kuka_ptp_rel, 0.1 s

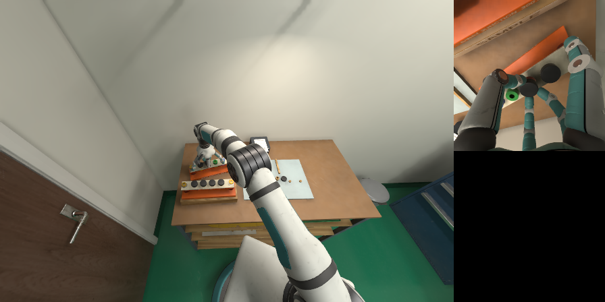R joints -51 65 55 0 60 12, 506 550 956, 0 0 -100, 78 63 0, 30, tips 0 -22 145, 89 -29 145, 13 18 146, -14 19 145, -89 -29 145. Torso joints 796. Base. Camera 14 221 1738, 60 25 -76, 39 -92 0

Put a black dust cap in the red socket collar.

PTP_REL {A1 0.00, A2 0.26, A3 -0.15, A4 0.00, A5 -0.12, A6 0.00}
GRIP(14.8)
